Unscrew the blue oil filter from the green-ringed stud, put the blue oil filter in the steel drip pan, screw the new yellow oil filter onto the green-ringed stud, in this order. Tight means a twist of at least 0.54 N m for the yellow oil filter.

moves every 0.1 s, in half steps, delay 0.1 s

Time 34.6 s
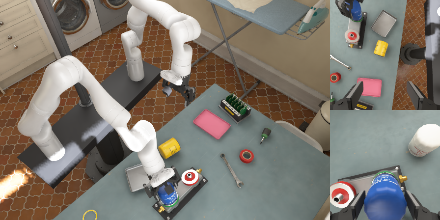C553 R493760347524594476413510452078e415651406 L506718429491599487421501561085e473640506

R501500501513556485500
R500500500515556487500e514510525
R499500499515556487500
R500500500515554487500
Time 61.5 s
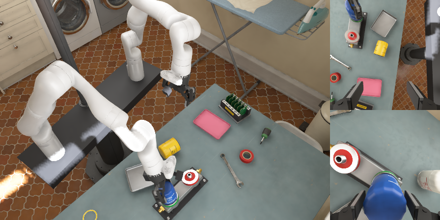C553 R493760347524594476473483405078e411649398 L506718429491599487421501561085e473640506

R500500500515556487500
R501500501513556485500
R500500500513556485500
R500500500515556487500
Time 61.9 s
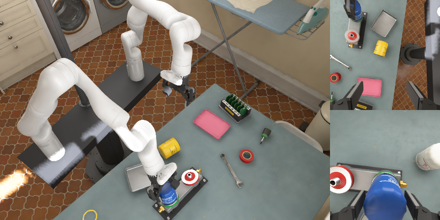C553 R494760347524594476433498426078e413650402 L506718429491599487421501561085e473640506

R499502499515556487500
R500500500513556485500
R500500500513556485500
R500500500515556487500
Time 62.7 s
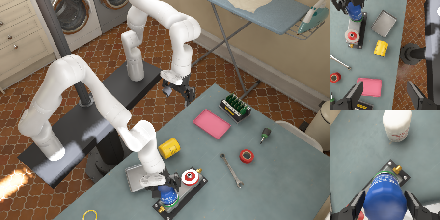C553 R493760347524594476404527508078e417652410 L506718429491599487421501561085e473640506

R501500501513554485500
R500500503515554487500
R499500499513554488500
R500500497512556486500
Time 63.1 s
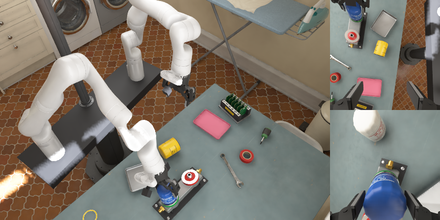C553 R493760347524594476420533550078e419653413 L506718429491599487421501561085e473640506

R501502501513554485500
R500500500515554487500e515514519
R499500499515554487500e520518525
R501502501515554487500e527526535
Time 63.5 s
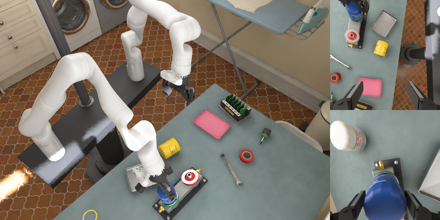C553 R493760346524594476453533582078e422656418 L506718429491599487421501561085e473640506

R500502500515556487500e533538543
R501500499515560484500e539548549
R500500500516564482500e542556549
R500502500518564484500e542564543
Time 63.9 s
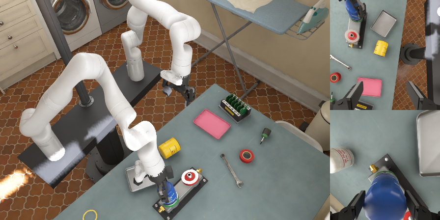C553 R493760347524594476498526597078e429664427 L506718429491599487421501561085e473640506

R500502500516560485500e541566536
R500500500515556487500e537566529
R500502500513552488500e533562521
R501502499509530492500e519538509
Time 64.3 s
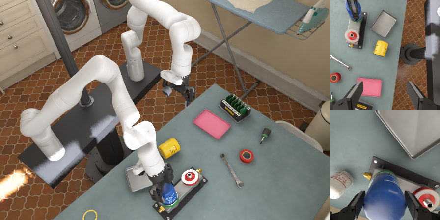C553 R493759347524594476546511588078e438678436 L506718429491599487421501561085e473640506

R501502499503508497500
hold
R499502499500500500460
R497500500500500500460
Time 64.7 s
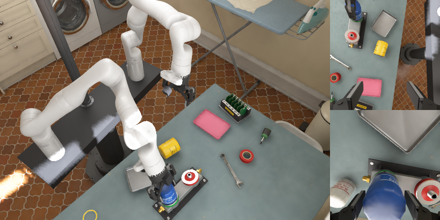C553 R494759347524594476558506581078e441683437 L506718429491599487421501561085e473640507

R499500501500500500460
hold
R500500500500500500460
R500500500500500500490
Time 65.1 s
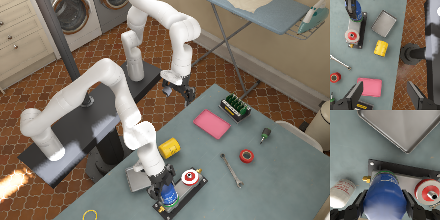C553 R493760347524594476558506581068e440683437 L506718429491599487421501561085e473640507

R500500500500500500490
R500500500500500500490
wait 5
R499494501496484504500
R497488503492468510500
R497488503490456512500e478460490
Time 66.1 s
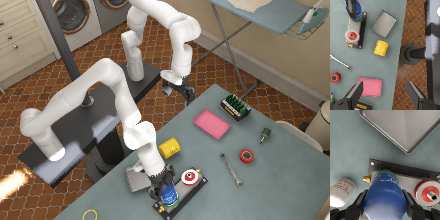C553 R493759347524594476554508584067e440683437 L506718428491599487421501561085e473640507

R497488503487446512500e464436481
R497488503485442513500e459430475
R497488503485440516500e456430467
R497488503484434518500e452430460
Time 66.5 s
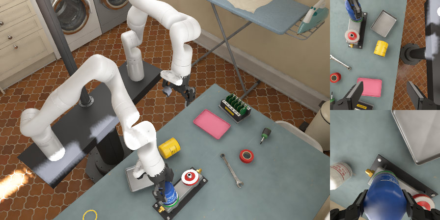C553 R493759347524594476517520596067e435672433 L506718428491599487421501561085e473640507

R497488503482432516500e451434452
R497488503482430516500e449438447
R497488503484428518500e449444441
R497488503484428518500e452452438
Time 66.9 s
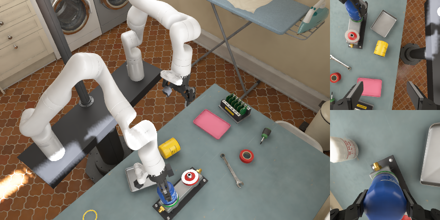C553 R493759347523594475465532588067e426660423 L506718428491599487421501561085e473640507

R497488503484432515500e459462449
R497488503485440513500e471476465
R497488503487444515500e480484478
R497488503487442515500e484486482
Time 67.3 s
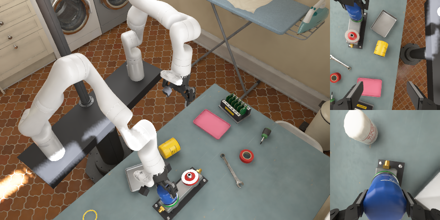C553 R493759347524594475423534554067e418653412 L506718428491599487421501561085e473640507

R497488503487442515500
R497488503485444513500
R497488503485444513500
R497488503487444515500
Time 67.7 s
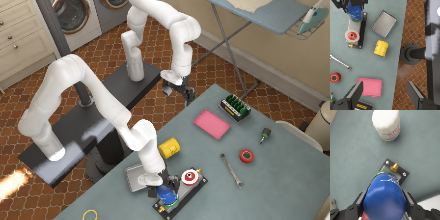C553 R493759347524594475405527512067e416651408 L506718428491599487421501561085e473640507

R499488501488444514500
R499488501487444515500
R499488501485444513500
R499488501485442513500
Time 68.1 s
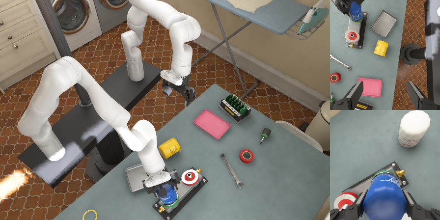C553 R493759347524594476406515469067e414650404 L506718428491599487421501561085e473640507

R499488501485442513500
R499488501485444513500
R499488501485444513500
R499488501485444513500
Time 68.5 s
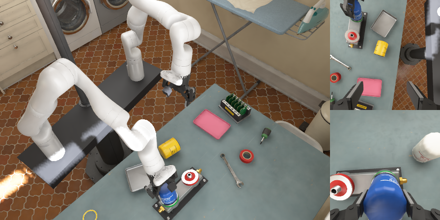C553 R493759347524594476428500431067e412649400 L506718428491599487421501561085e473640507

R499488501485444513500
R499488501485444513500
R499488501485444513500
R499490501485442513500
